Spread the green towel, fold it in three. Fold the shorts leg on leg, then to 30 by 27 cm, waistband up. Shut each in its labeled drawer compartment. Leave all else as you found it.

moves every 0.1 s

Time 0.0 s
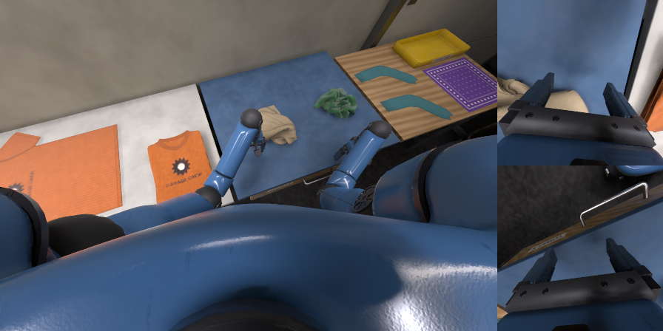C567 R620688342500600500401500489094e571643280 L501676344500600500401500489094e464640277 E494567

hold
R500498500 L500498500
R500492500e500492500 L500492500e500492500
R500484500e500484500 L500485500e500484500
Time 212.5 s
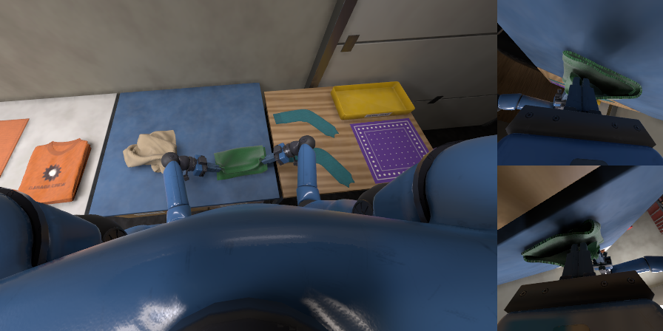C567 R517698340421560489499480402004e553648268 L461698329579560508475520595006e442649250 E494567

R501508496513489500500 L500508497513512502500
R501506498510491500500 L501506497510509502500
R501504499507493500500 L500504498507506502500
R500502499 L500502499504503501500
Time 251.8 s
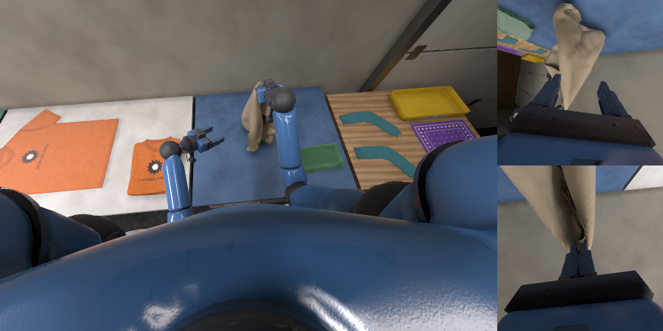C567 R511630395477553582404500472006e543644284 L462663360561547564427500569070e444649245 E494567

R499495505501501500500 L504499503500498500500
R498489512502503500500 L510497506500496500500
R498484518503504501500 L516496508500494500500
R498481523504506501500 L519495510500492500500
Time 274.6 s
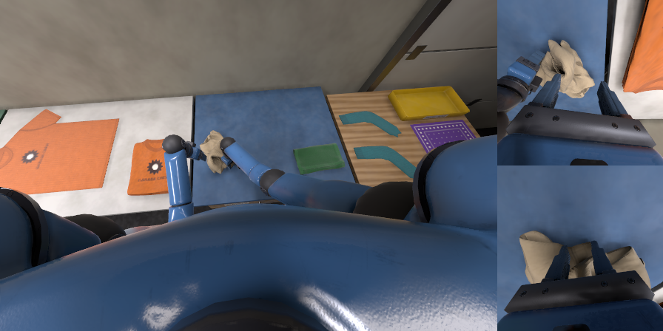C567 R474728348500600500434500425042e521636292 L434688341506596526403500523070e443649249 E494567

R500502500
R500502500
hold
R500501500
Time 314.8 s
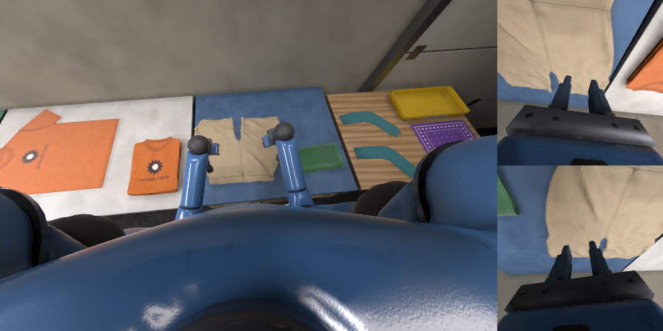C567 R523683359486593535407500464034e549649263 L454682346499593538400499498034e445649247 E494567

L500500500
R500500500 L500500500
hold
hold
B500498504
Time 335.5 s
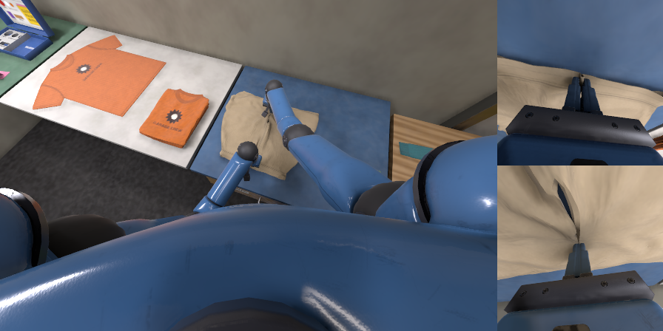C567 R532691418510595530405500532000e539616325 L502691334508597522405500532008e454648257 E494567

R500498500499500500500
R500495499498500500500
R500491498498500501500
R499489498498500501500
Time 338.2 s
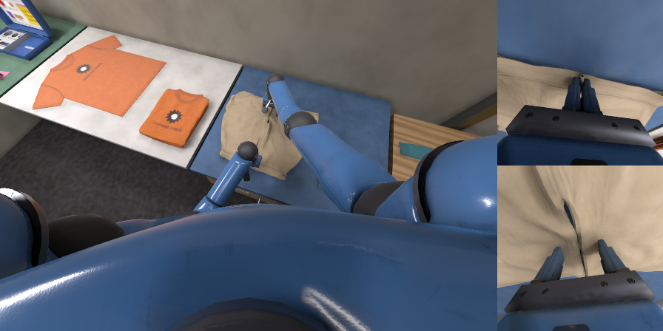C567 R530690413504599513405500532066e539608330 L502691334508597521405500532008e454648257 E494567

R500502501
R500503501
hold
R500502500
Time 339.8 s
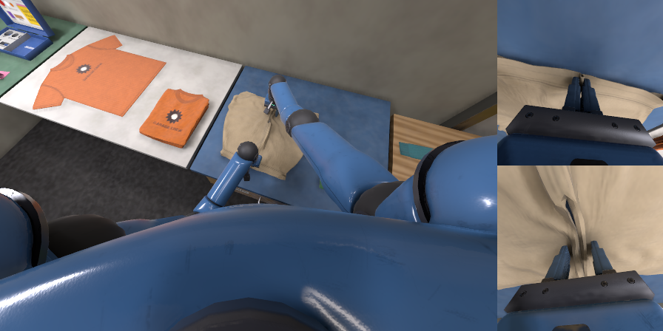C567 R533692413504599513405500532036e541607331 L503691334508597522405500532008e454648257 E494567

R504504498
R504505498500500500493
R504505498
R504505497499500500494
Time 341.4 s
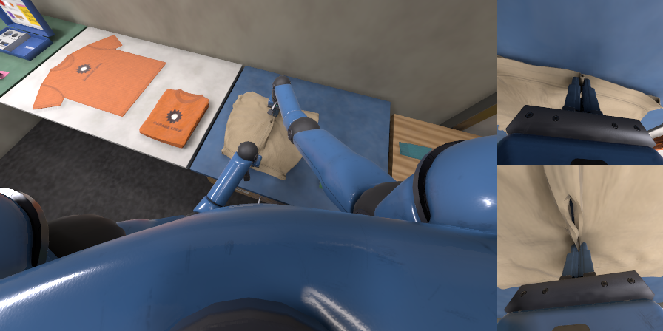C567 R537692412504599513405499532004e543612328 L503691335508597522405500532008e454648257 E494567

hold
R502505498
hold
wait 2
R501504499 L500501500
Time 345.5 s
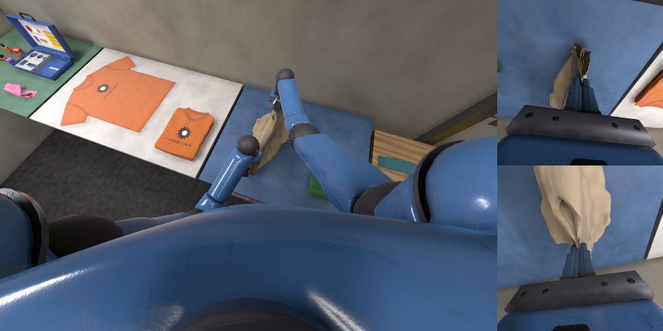C567 R537681413501599515408495538004e544616325 L502681336505597522408496539005e456647260 E494567

R501476504502505503500 L496477507501504503500
R501477504502505503500 L496478508502505503500
R502477504502507503500 L494479510502507504500
R504478504502508503500 L492479511502508504500
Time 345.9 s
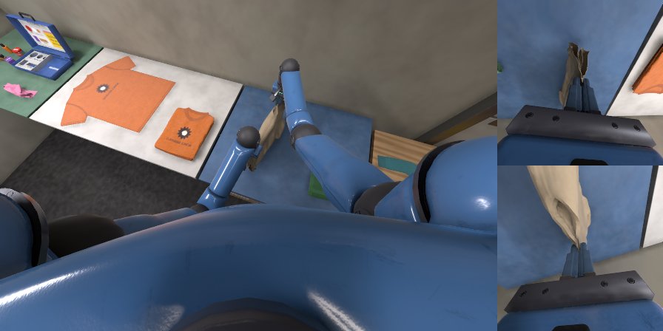C567 R538671414498598517412490546004e546617324 L500671339502597524412490547005e458646264 E494567

R507479504503509504500 L491479513503509504500
R510479504503509504500 L489480516503509504500
R512481503503509504500 L488481518503509504500
R512482502503509504500 L487483519503509504500
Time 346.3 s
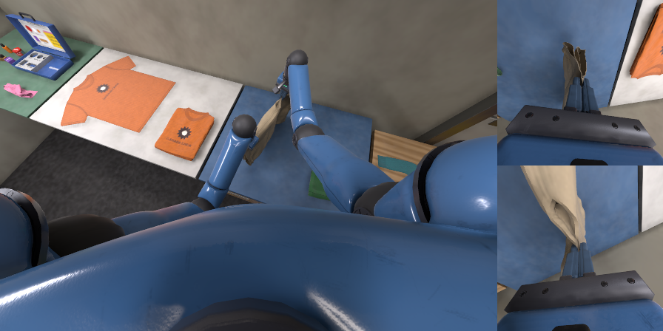C567 R541663416495598521419484556004e548617324 L495664346500596528419484556005e460644269 E494567

R512485501503509504500 L487485520503509504500
R512488500503509504500 L487488520503509504500
R511493498503510503500 L487492520503509503500
R509495497503511503500 L488495519503510503500
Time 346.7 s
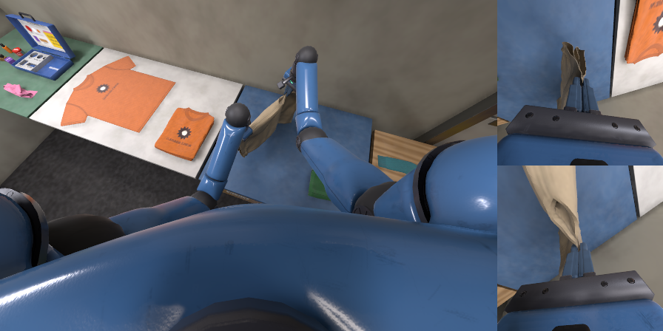C567 R547658416493596527430476567004e551619322 L489658356499595532430476568005e459642274 E494567

R509496495503511502500 L488496520504511503500
R510496494503512502500 L489496520504512502500
R510497493504512502500 L489497520504512502500
R509497492504512502500 L488497521504511502500
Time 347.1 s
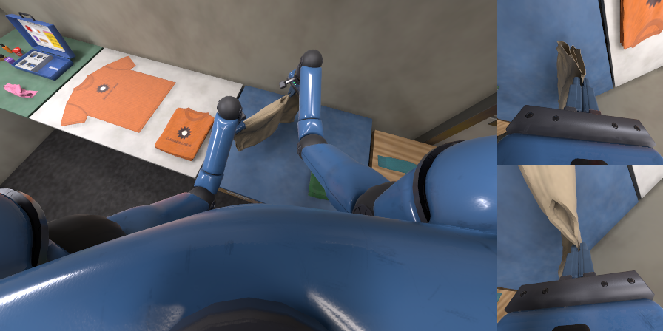C567 R552656414495594533444470577004e553624318 L484656365502593537445470578005e458641278 E494567

R509497491504512502500 L489497521504511502500
R509497490503512502500 L489497522504512502500
R508498490503511502500 L490498522503512502500
R506498490504511502500 L490498522504512502500
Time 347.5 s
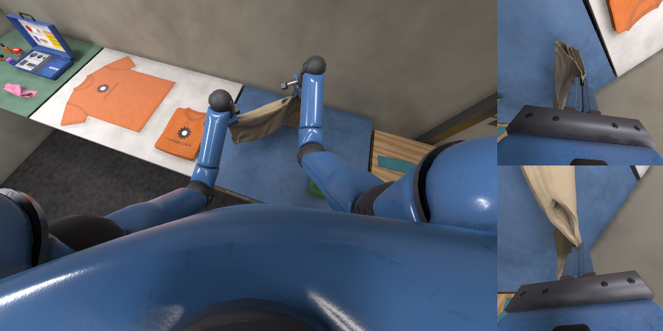C567 R555655411498592538458465584004e553629312 L479656374506591541458465584005e456639283 E494567

R505498490504512502500 L491498521504512502500
R503498490503512502500 L492498521504511502500
R502498491503512501500 L494498522504511501500
R501499492503512501500 L496499522503512501500
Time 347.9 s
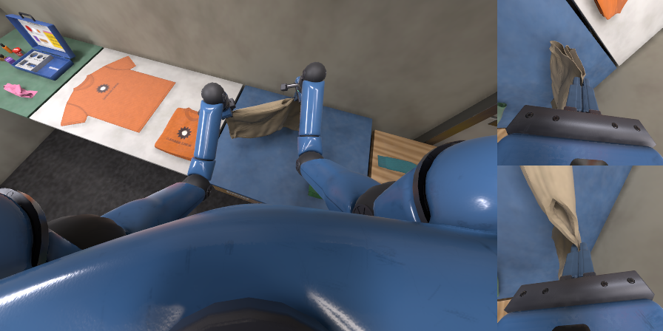C567 R557655406503590543475459588004e553633307 L476655384511589545475459588005e454637288 E494567

R500499492504512500500 L496499522503512500500
R499500491503512500500 L497499522504512500500
R498500490503512500500 L498499522504512500500
R498500489503512500500 L499500522503512500500
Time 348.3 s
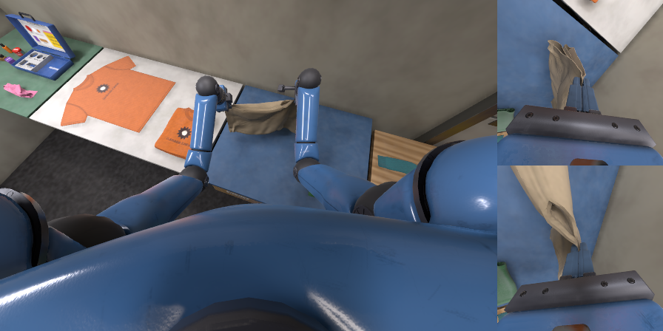C567 R557655402512588547494454588004e551636302 L474655395520587546494454589005e452633294 E494567

R498501488503512500500 L499500522503511499500
R499501488503512500500 L499501523504511499500
R499501488503512499500 L500501523504512500500
R498502487503512499500 L501501523503512500500
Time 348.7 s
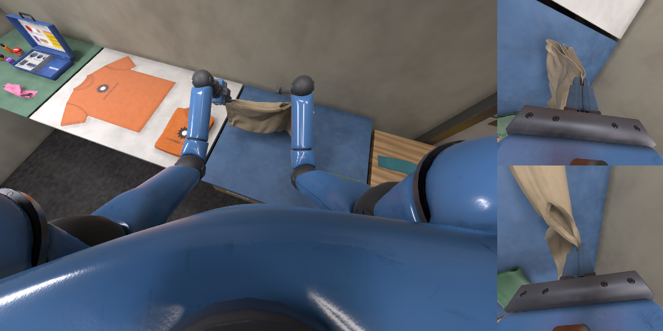C567 R556656398520586548508450586004e549639297 L474656405528585546508451587005e450627302 E494567

R497502487503512500500 L502502523503512500500
R497502487503512500500 L502502523503511500500
R498502489503510500500 L502501519503509500500
R499501492502506500500 L502501512502507500500
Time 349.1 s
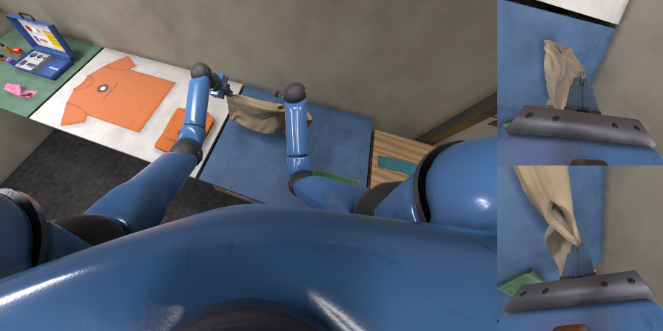C567 R555657392529583547524446580004e547641292 L475658416536582543524447581005e448618311 E494567

R500500495501503500500 L501500505
L500499501501501500500
R500499499
hold
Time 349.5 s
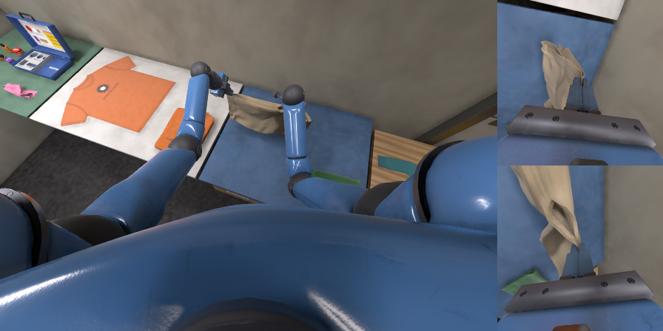C567 R555658391530583547526445579004e546642291 L475658418538582543527446580005e448616313 E494567

hold
hold
hold
hold
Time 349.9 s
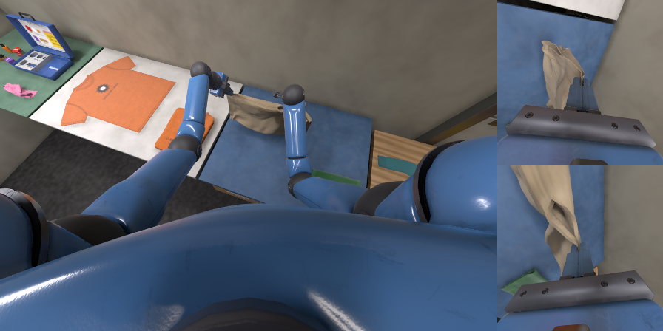C567 R555658391530583547526445579004e547642291 L475658418538582543527446580005e448616313 E494567

R500498498 L500498498
hold
hold
hold
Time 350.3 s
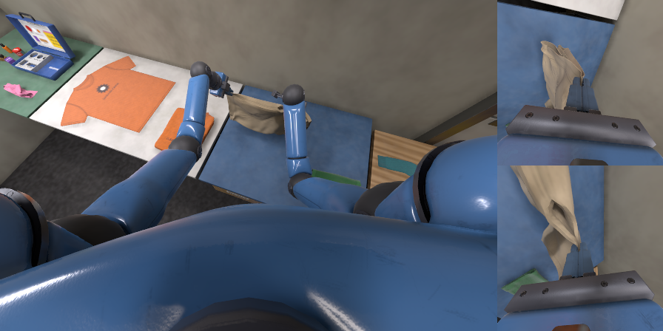C567 R555657390530583547526445579004e547642291 L475658417538582543527446580005e448617312 E494567

hold
hold
hold
hold
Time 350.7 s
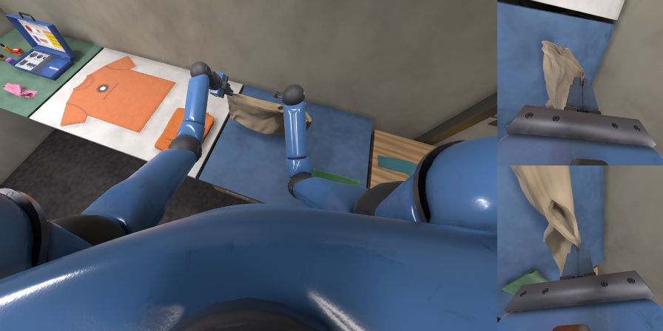C567 R555657390530583547526445579004e547642291 L475658417538582543527446580005e448617312 E494567

hold
hold
hold
hold
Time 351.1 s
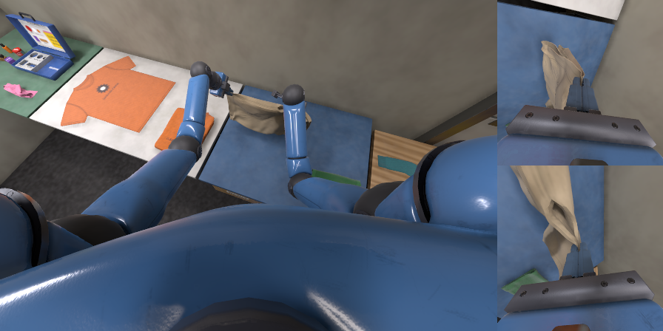C567 R555657390530583547526445579004e547642291 L475658417538582543527446580005e448617312 E494567

hold
hold
R500506499 L500505499
R500514499 L499513499
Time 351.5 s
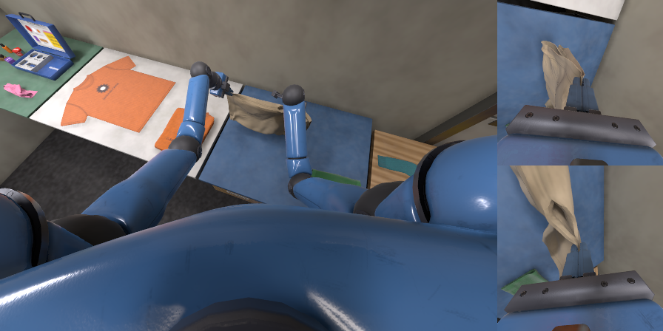C567 R555659390530583547526445579004e547642290 L475659417538582543527446580005e448617312 E494567

R499521497500501500500 L499521497500500499500
R499524495 L498524496
R498525492 L496525493
R496523489 L496523489
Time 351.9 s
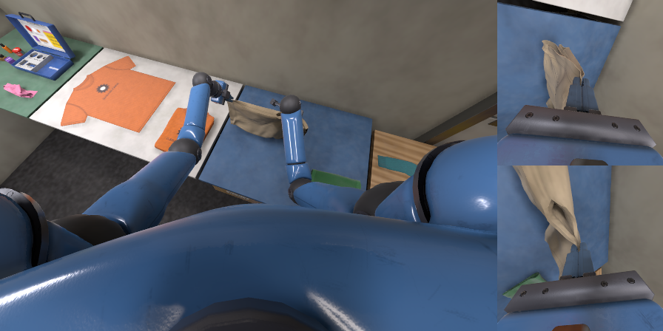C567 R555668389531583546527446579004e547644285 L475668416539582543527446580005e447619310 E494567

R495522485 L495521485
R494520482 L494520482
R493519479 L493519479
R492518476 L492518477
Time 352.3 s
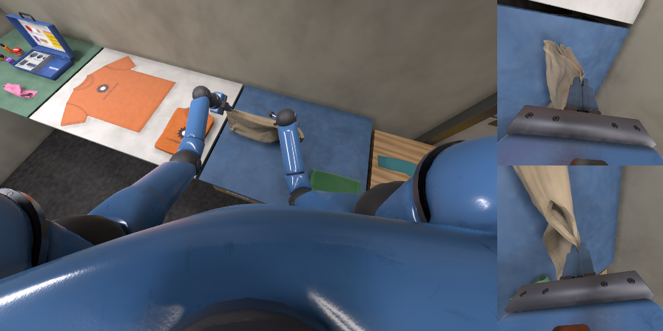C567 R552679381531583547527445579004e547647277 L472679408539582543527446580005e446627303 E494567

R491518475 L492519475
R491518474 L492519473
R491518473 L491518473
R491518473 L490517473
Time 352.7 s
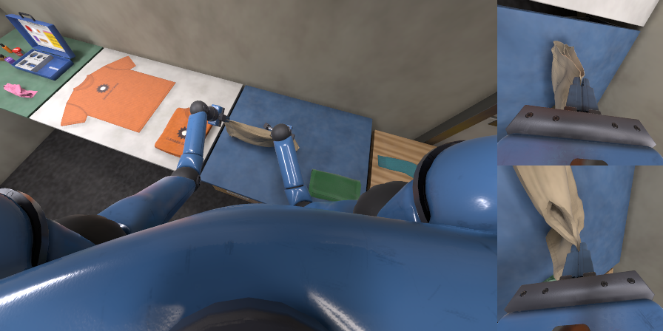C567 R548687370531583547527445579004e549649265 L468687397539582543527446580005e445635291 E494567

R491518473 L491518473
R492519474 L492519474
R492519476 L492519477
R492519478 L492519478
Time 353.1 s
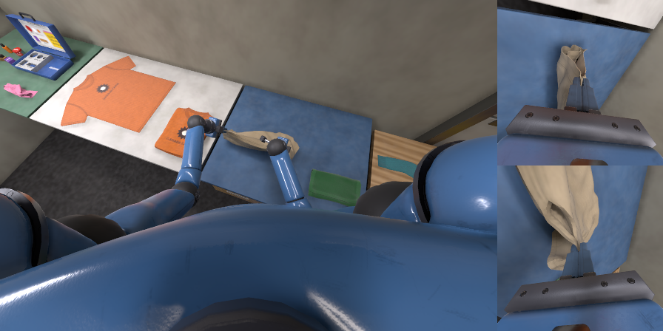C567 R544696359531583547527445579004e551649255 L464696385539582543527446580005e443641280 E494567

R493520479 L493520479
R493521479 L493521479
R493521479 L493521479
R493520479 L493521479
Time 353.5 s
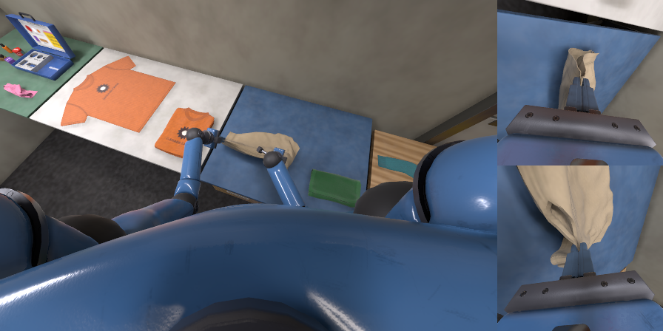C567 R541705349531583547527445579004e554649248 L461705376539582543527446580005e443645271 E494567

R493520479 L493520479
R493520478 L493520479
R492520478 L492520478
R492520479 L492520478
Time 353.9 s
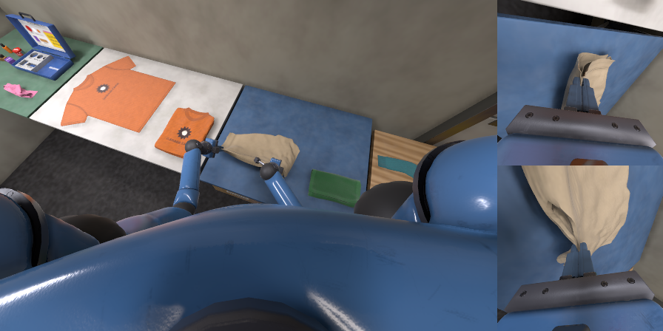C567 R538714339531583547527445579004e558649244 L458714366539582543527446580005e442647264 E494567

R493519478 L493519478
R493519477 L493519478
R492518477499500501500 L492518477
R492516477498500501500 L492516477499500501500
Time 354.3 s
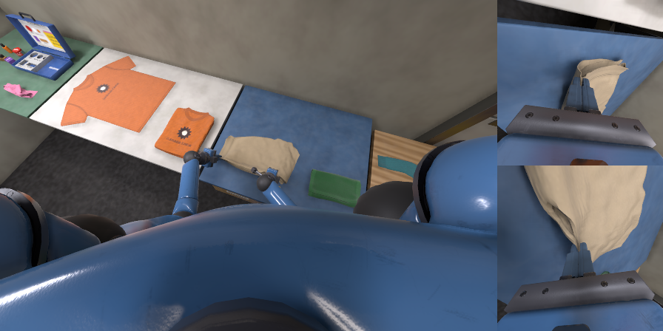C567 R535722331531583547527445579004e561648241 L455722358539582543527446580005e442648256 E494567

R494513481 L493512481
R495509486 L496508486499500500500
R497504493 L498504493
L499502498
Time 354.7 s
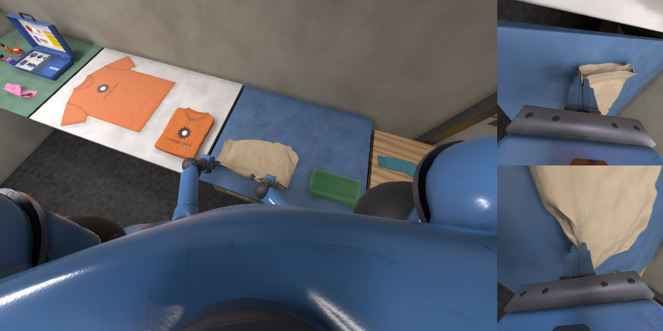C567 R532727323530584546527446580004e563648241 L453727350538582542527447580005e443649252 E494567

hold
hold
L500499500
hold
R500500500500500500522 L500499500500500500521
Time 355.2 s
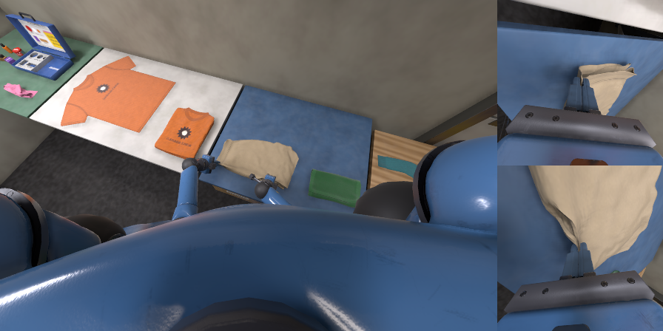C567 R532727323530584546527447580004e563648241 L453727350538582542527447580005e443649252 E494567

hold
L500500500
hold
hold
